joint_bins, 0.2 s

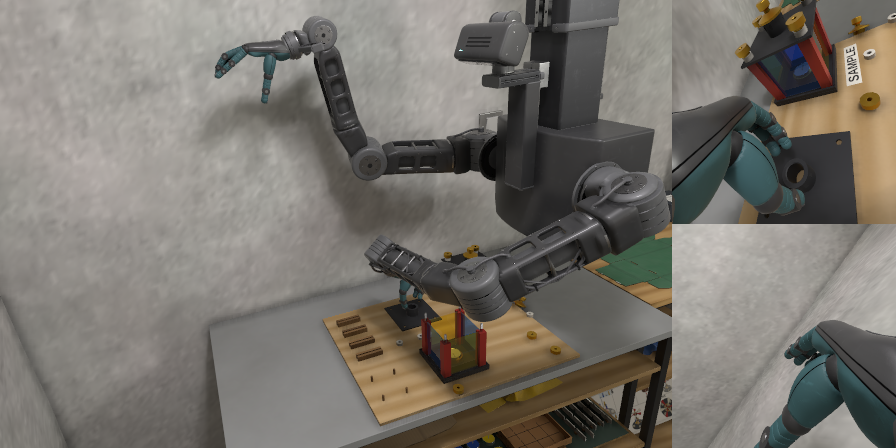R joints 88 13 -9 81 10 -94 8, 666 -286 709, 59 -6 -80, 80 -7 59, 96, tips 15 -12 123, 21 106 124, 4 106 125, -13 107 122. L joints 65 -6 -94 75 102 -70 -75, 301 -198 63, 1 0 -100, 86 50 1, 49, tips 14 -15 124, 24 -79 125, 7 -79 125, -10 -40 66. Torso joints 357. Base. Camera 808 879 830, -25 -88 -39, -94 31 -10

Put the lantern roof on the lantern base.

127 128 128 128 128 128 128 255 128 128 128 128 128 128 128 128 128 128 128 128 117 126 131 120 120 127 121 130 128 128 128 128 128 128 128 128 128 128 128 128 129 128 128 128
